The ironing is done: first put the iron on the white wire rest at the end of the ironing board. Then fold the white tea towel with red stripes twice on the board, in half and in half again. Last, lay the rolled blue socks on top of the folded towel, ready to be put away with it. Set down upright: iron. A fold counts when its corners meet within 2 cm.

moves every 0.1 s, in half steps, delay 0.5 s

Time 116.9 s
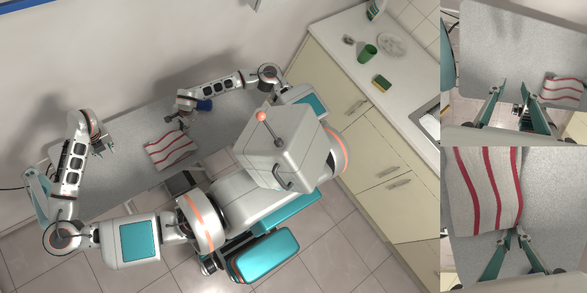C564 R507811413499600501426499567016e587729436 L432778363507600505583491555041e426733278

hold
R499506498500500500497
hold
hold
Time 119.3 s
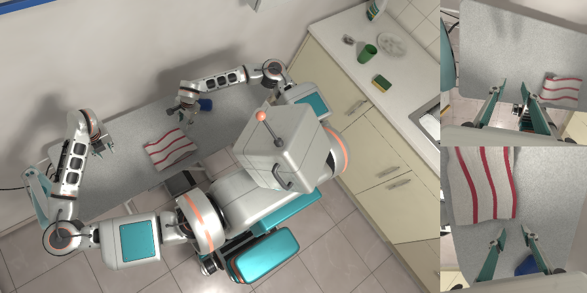C564 R508804418498600501427498568041e590725438 L432778363507600505583491555041e426733278

R535500472499518498493
R556500457499528498500e532510522
R568502437499530498496e535510522
R571504421497524499500
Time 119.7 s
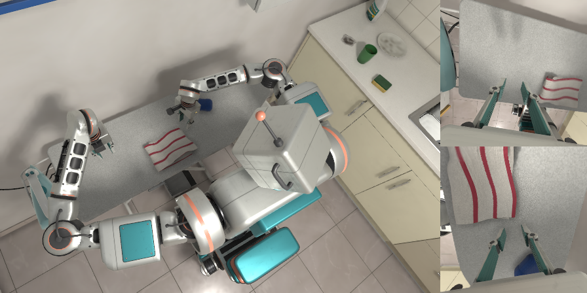C564 R509804418499600501427498568041e590725438 L432778363507600505583491555041e426733278

R564502412497516499497
R556504409
R537504419
R511502440
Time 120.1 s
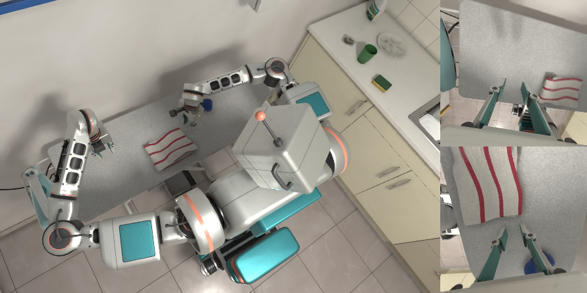C564 R516804413499600501435499576030e595725441 L432778363507600505583491555041e426733278

R487500459
R477500474
R474500480
R474500485
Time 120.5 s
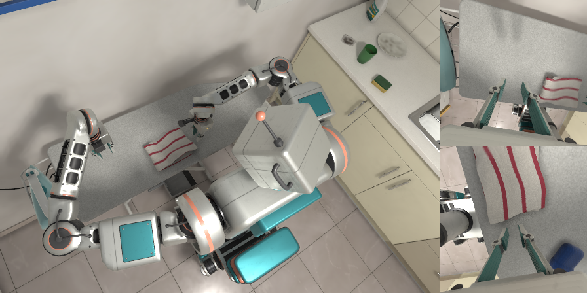C564 R525804398499600500441500581027e597726442 L432778363507600505583491555041e426733278

R474500485
R474500485
R474500485
R475500486
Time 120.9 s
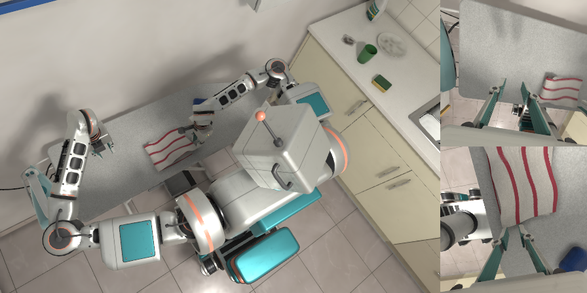C564 R523804393500600500441500581027e593727439 L432778363507600505583491555041e426733278

R480500488
hold
hold
hold
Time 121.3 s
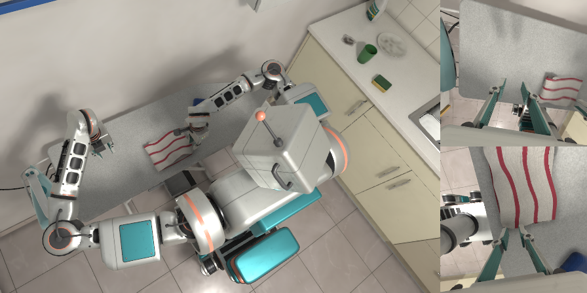C564 R518804391500600500441500581027e589727437 L432778363507600505583491555041e426733278

hold
R513498511
R528498523
R540496546
